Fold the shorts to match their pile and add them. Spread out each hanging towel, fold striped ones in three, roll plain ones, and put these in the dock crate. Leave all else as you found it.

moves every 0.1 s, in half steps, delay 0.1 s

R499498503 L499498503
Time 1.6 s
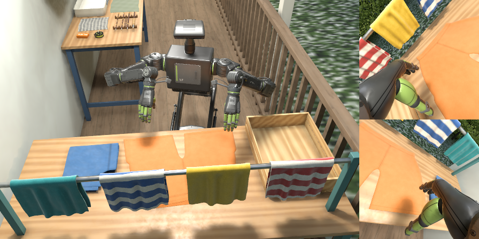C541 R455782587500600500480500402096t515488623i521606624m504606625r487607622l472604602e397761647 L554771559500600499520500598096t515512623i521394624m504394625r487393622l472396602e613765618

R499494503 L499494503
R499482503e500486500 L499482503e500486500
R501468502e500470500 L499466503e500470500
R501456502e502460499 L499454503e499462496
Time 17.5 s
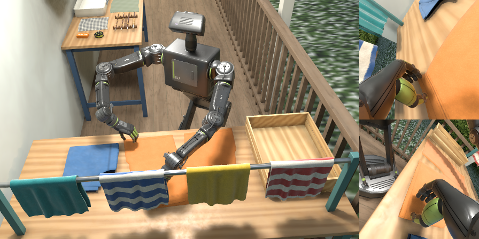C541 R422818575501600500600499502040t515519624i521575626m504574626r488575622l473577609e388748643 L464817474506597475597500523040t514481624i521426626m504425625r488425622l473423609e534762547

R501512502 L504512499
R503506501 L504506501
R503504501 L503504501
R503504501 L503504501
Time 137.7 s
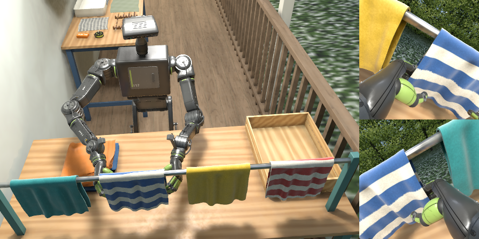C541 R429773457580538455455490411035t515521624i521572625m504571625r488572621l473574609e359755564 L473774461426538445444510582035t515478624i521428625m504428625r487427621l472426609e513785578

R499520517499500498500 L498522515
R502522518 L500524515
R501520516 L500524515
R501520516 L500522515
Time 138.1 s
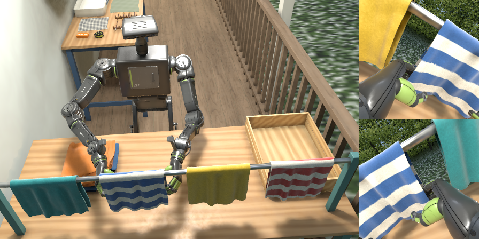C541 R429777460581537454455490411035t515521624i521572625m504571625r488572621l473574609e357760567 L472779464426538445444510582035t515478624i521428625m504428625r487427621l472426609e513789581

R499522517 L500522515
R499520517 L500522513
R500516515 L500518513
R501512510 L499510509
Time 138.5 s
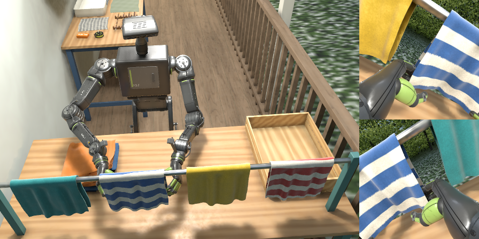C541 R429782463581537454455490411035t515521624i521572625m504571625r488572621l473574609e356765569 L472784466425538445444510583035t515478624i521428625m504428625r487427621l472426609e513792584

L500504506
hold
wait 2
Rt500504500i500497500m500497500r500497501l500497500 L501498502t500497500i500502500m500503500r500503500l500504500
Rt500506500i500496500m500495500r500496501l500495500 Lt500496500i500504500m500504500r500504500l500505500
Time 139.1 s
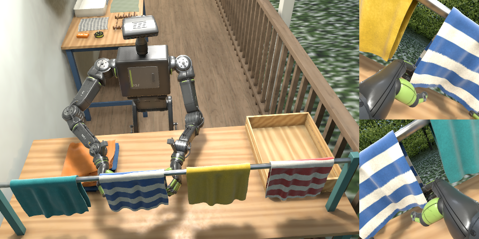C541 R429783464581537454455490411034t515522624i521571625m504571625r488572621l473574609e356766569 L472785466425538445444510583034t515478624i521428625m504429625r487428621l472426609e513793585

R499498503r500496500l500495500 L503498501m500504500r500504500l500505500
Rt500505500i500496500m500495500r500494500l500495500 Lt500497500i500503500m500504500r500504500l500505500
Rt500504500i500496500m500495500r500494500l500495500 Lt500497500i500503500m500504500r500504500l500505500
Rt500504500i500496500m500495500r500495500l500495500 Li500503500m500504500r500504500l500505500
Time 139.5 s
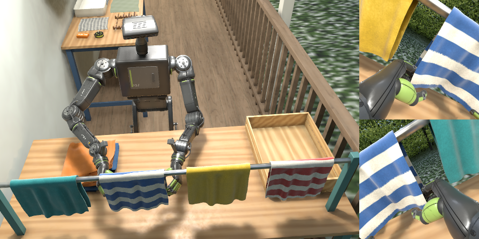C541 R429783464581537455455490411021t515529624i521566625m504565625r488565622l472567609e356766569 L472785466425538445444510583025t515474624i521433625m504434625r487433621l472433609e513793584

Rt500504500i500496500m500495500r500494500l500495500 Lt500497500i500504500m500505500r500504500l500506500
Rt500504500i500496500m500495500r500494500l500495500 Lt500497500m500505500r500504500l500506500
Rt500504500i500496500m500495500r500494500l500495500 Lt500497500i500504500m500505500r500504500l501506500
Rt500505500i500496500m500495500r500494500l500495500 Lt500497500i500504500m500505500r500504500l501506500
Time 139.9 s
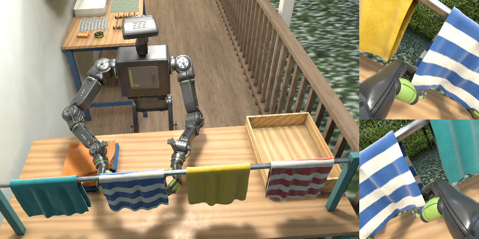C541 R429783464581537455455490411011t515533624i521561625m504558625r488558622l472561609e356766569 L472785466425538445444510583017t515470624i521437625m504440625r487438621l472440609e513793584

Rt500505500i500496500m500495500r500494500l500495500 Lt500496500m500505500r500504500l500506500
Rt500505500i500496500m500495500r500494500l500495500 Li500504500m500505500r500504500l500505500
Rt500505500i500495500m500495500r500494500l500495500 Lt500496500i500504500m500505500r500504500l500505500
Rt500505500i500495500m500495500r500494500l500495500 Lt500496500i500504500m500505500r500505500l500505500
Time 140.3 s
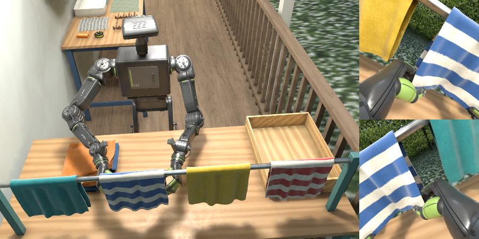C541 R429783464581537454455490411002t515538625i521557625m504553626r487551622l472555609e356766569 L472785466425538445444510583007t516466624i521442625m504446625r487443621l472447609e513793584

Rt500507500i500495500m500494500l500494500 Lt499496500i500504500m500505500r500505500
Rt500509499i500494500m500494499 Lt499496500i500504500m500505500r500505500
Rt500504499i500493499 Lt500495500i500504500m500505500r500505500
Ri500492498l501499500 Lt500494500i500505500r500505500
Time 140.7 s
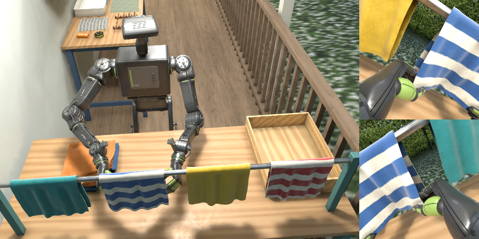C541 R429783464581537454455490411000t515537627i521554627m504551627r487547622l472549609e356766569 L472785466425538445444510583001t515464625i522446625m504450627r487449622l472451609e513793584

Rt501519494i499490496m501492496 Lt500493500i499505500r500504500
Rt503535486i498484493m501489494 Lt500497499i499506499
Rt505547476i497478489m501486492 Lt500490497i499505498m500505497
Rt505545476 Lt502475491i499513495m501509495
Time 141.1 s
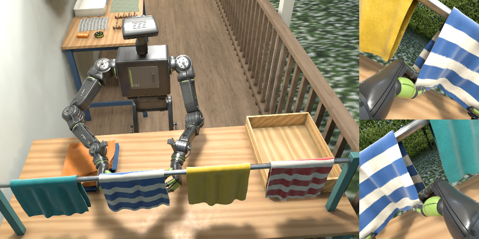C541 R429783464581537455455490411000t515539626i520553626m504550627r487547622l473549609e356766569 L472785466425538445444510583000t515465626i521449626m504450627r487453622l472451609e513793584

Ri499476488 Lt504461482i498518491m501512493
Lt505456476i498521489m501514492
hold
hold
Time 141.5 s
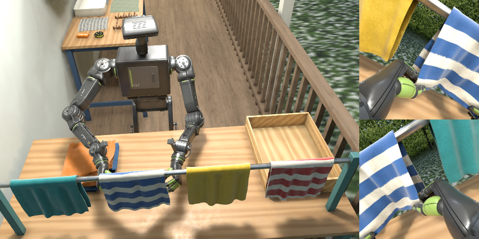C541 R429783464581537454455490411000t516540626i521554626m505550627r487547622l473549609e356766569 L472785466425538445444510583000t516461625i521448626m505450627r487453622l472451609e513793584

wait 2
R499496503 L503498503
hold
R499498503
hold
R499498503
L503496503
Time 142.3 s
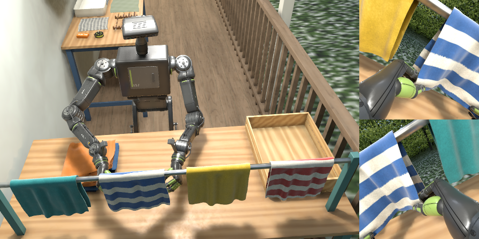C541 R428783464581537454455490411000t516540626i521554626m505550627r487547622l473549609e356766569 L473785466425538445444510583000t516461625i521448626m505450627r487453622l472451609e513793585

R499496503
hold
hold
L503498501
hold
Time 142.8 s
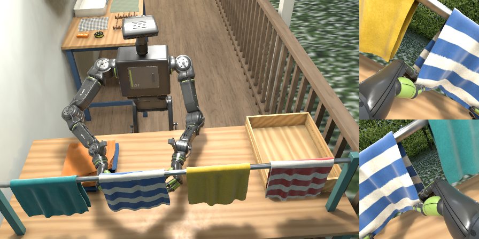C541 R428783464581537455455490411000t516540626i521554626m505550627r487547622l473549609e355766569 L473785466425538445444510583000t516461625i521448626m505450627r487453622l472451609e514793585

hold
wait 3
L499496504
R500496506504500499500 L500494508504502501500e511494496
R500494513508500498500 L500492513508502504500e518492497
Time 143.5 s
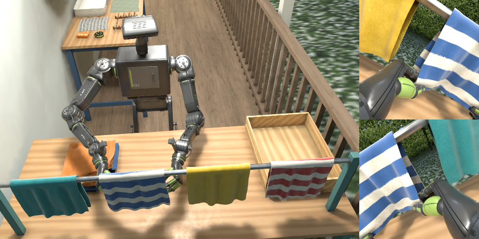C541 R428783464581537455455492411000t516540626i521554626m505550627r487547622l473549609e355765569 L473785467425538446445509583000t516461625i521448626m505450627r487453622l472451609e515792585

R498490520513500496500 L502488518513500507500e516492499
R499486523517500495500 L501486523518500509500
R497486524519500494500 L501486525518500509500
R499488525519498494500 L501486525518502509500
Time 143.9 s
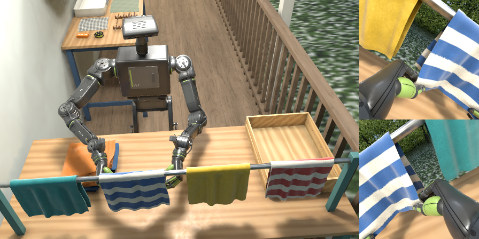C541 R427781468582539459454504411000t516540626i521554626m505550627r487547622l473549609e351759569 L473783471423540450445497583000t516461625i521448626m505450627r487453622l472451609e517792585

R498488526519498494500 L501486525519502509500
R499488525519498494500e487460498 L501484525519502509500
R499488525519500494500 L501484525518500509500
R499488525519500494500 L503484524518500509500t505459477
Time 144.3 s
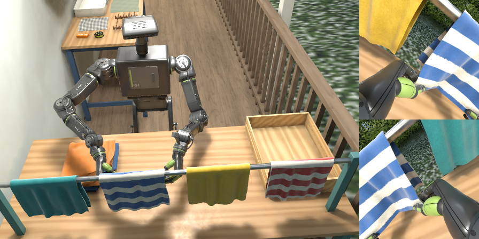C541 R427779473585540465455519413000t516540626i521553626m505550627r487547622l473549609e347752570 L473780476420541456446481582000t515461625i521448626m505450627r487453622l472451609e519791584

R498490526519498494500 L501486525518502509500
R499486525519498494500 L501486525518502509500
R499488525519498494500 L501486525519502509500
R499488525519498494500 L501486523519500509500
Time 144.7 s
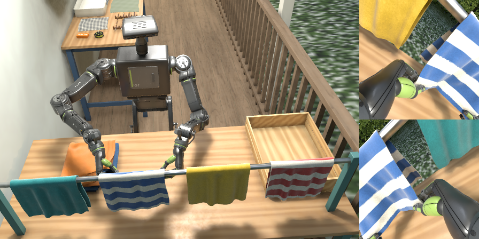C541 R427777479587541472457533416000t515540626i521553626m505550627r487547622l473549609e345747571 L474778482417541463448466579000t515461625i521448626m505449627r487453622l472451609e520789584

R498488526519500494500 L501486525518500509500
R499488525519500494500 L501486525517502507500
R500490521515498495500 L502488520514502506500
R500492515511498496500 L502490514510500505500
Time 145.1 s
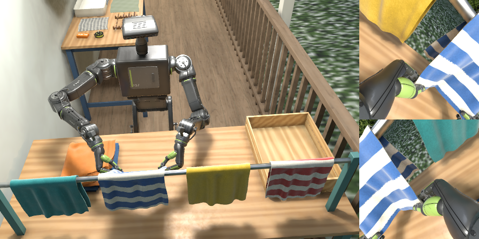C541 R426775484589541478459546421000t515540626i521553626m505550627r487547622l473549609e343745572 L474775486414540468451454574000t515461625i521448626m505449627r487453622l472451609e521788582

hold
L501496504503502501500
hold
L501498502500500500500
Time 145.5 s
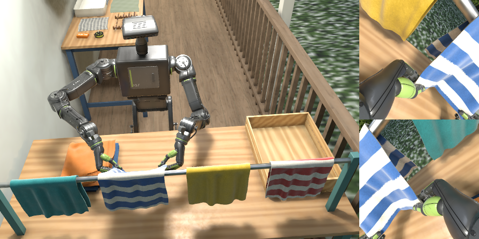C541 R426775484589540479460549422000t515540626i521553626m505550627r487547622l473549609e342744572 L474775487414540469451451573000t515461625i521448626m505449627r487453622l472451609e521787582

hold
hold
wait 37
R499486509501502497500 L501486510503498503500
R497474516505504494500 L503474516504496505500
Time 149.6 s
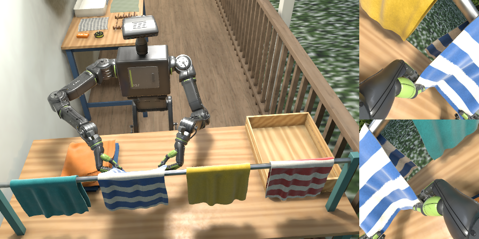C541 R426774485589540479460549423000t515540626i521553626m505550627r487547622l473549609e342744572 L474774488414540469451450572000t515461625i521448626m505449627r487453622l472451609e521787582

R497458524506506494500e488480508 L503458522504494507500
R498448528508508491500e488474508 L504448526507492508500
R496442528510508491500e486474509 L504442528509492510500
R498442526510508491500 L504444526509492510500
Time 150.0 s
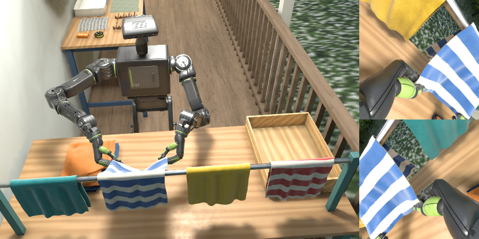C541 R425764490590536476459556428000t515540626i521553626m505550627r487547622l473549609e339739575 L475764493413536466451444566000t515461625i521448626m505449627r487453622l472451609e521785581

R499442523508508493500 L501444523507492508500
R498440521508506493500 L500440521505494509500
R500440521506504494500 L500440521506496506500
R500440521505502496500 L500440521506498505500
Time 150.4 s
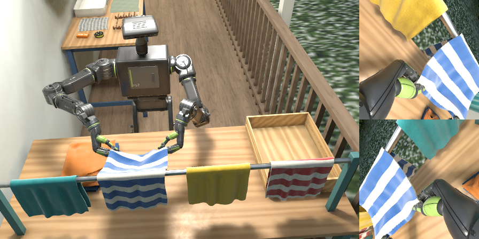C541 R425752494591533473458562434000t515540626i521553626m505550627r487547622l473549609e337735576 L475752497413533463451438561000t515461625i521448626m505449627r487453622l472451609e520780577

R500438521 L500438519
R500438519502500499500 L499438517503500501500
R501440516502500499500e504468501 L500440515
R502438514502500499500 L500440515502500499500m500515491e504454480
